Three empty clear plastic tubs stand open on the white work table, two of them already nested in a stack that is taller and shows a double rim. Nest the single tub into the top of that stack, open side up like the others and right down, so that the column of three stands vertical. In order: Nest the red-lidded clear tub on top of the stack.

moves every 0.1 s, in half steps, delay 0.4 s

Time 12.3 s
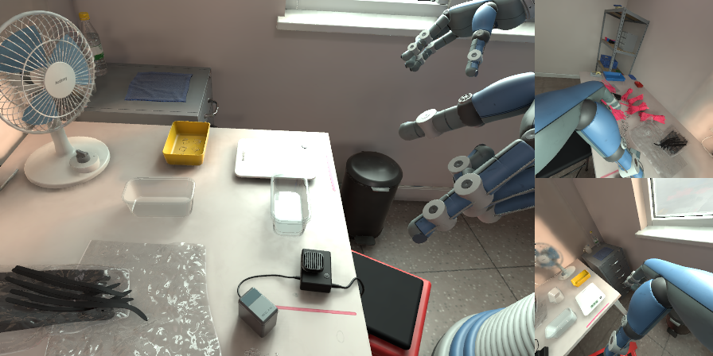C542 R616599479448568448447521582154t526483696i537667699m507668700r478668694e761487492 L552574338428567517520497598111t526518696i527333697m511430620r482436607e603490265

L466504532485520502500t500490502i499510503
L447508547476530503500t500489501i499511502
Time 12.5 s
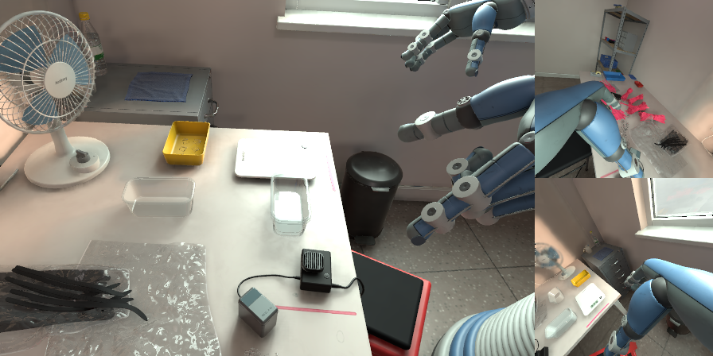C542 R616599479448568448447522582154t526483696i537667699m507668700r478668694e761487491 L552575338428567517520497598111t526518696i527333697m511430620r482436607e602491265

L438512554470536503500t500489501i500512501
L436512556469538504500t500489500i500507499
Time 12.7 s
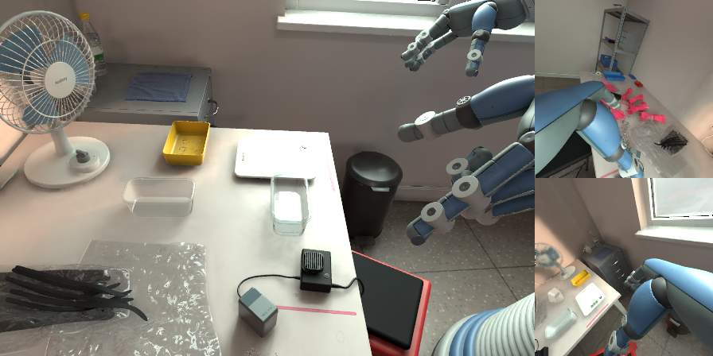C542 R616599479448568448447521582154t526483696i537667699m507668700r478668694e761487490 L552575338428567517520497598111t526518696i527333697m511430620r482436607e602491265

L438512554466540505500t500489500i500504498
L442512553469542504500t500496500
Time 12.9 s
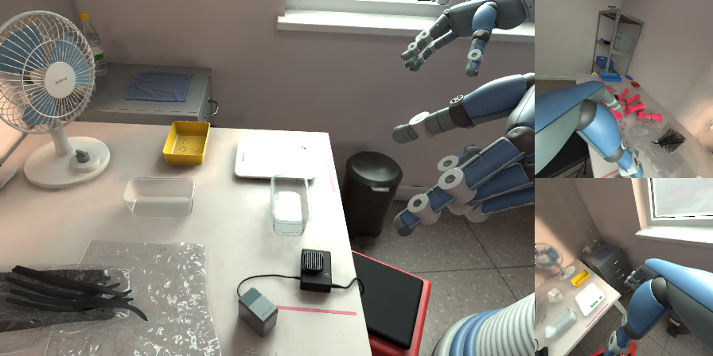C542 R616599479448568449447521582154t526483696i537667699m507668700r478668694e761487490 L549575340428567518526501597100t527511698i527340700m511430620r482436607e602491266

L443512551469542504500t500497500i500504500e486504522
L445512550469542504500t500494501i500507501m500500499r500500498e485506516
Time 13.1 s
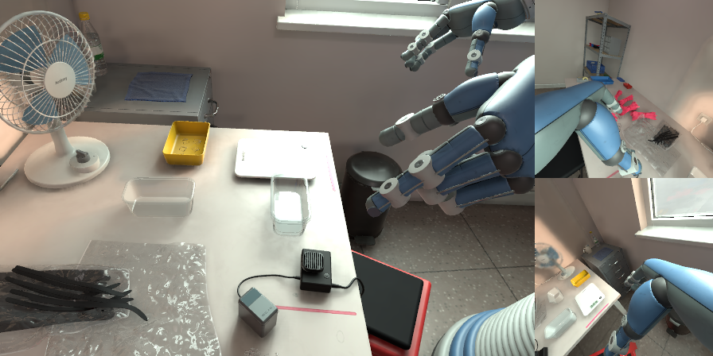C542 R616599479448568449447521582154t526483696i537667699m507668700r478668694e761487491 L544577345430569519534509593089t527504698i527349701m511430620r482436607e601490269

R503498500 L446514545468542506500t500498500i500503500m500501500r500500499e487506515
L446514545468542506500t500494500i500507500m500500498r500500498e489504515
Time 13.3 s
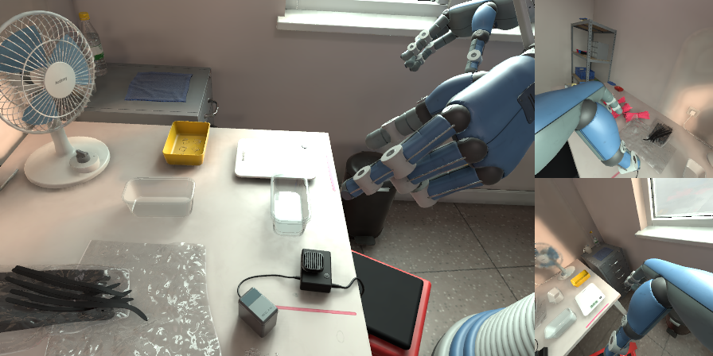C542 R616599479448568449447521582154t526483696i537667699m507668700r478668694e761487491 L539578349431570520544518588081t527497698i526351700m511430620r482436607e600489272

L449514545468542506500t500502499i500499499m500500501r500500501e492504512
L450514544469542504500i500498500
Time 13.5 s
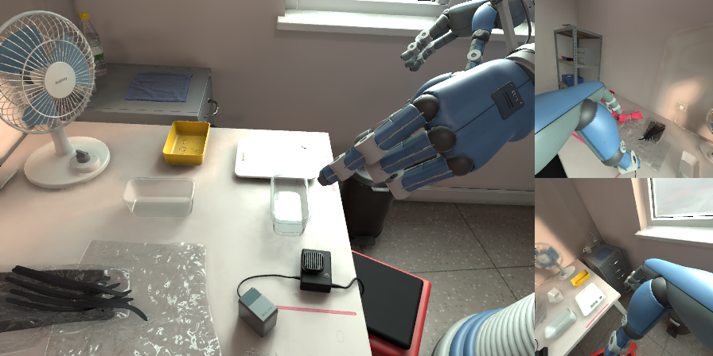C542 R616599479448568449447521582154t526483696i537667699m507668700r478668694e761487491 L534579353433571521553526581080t527497698i526353700m511430620r482436607e600489274

L451514542469542504500m500500501
L451514542469540504500
